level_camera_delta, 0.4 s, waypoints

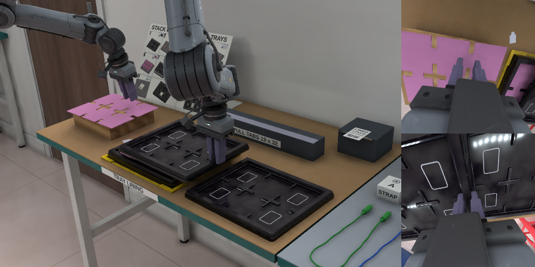R 1 665 1258, 0 100 0, 70 0 -71, 15. L -285 629 1682, 15 98 15, 71 0 -70, 24. Base. Camera 732, -3 42 90, 100 7 0

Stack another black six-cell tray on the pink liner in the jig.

R457508544501500500485 L500500500500500500500
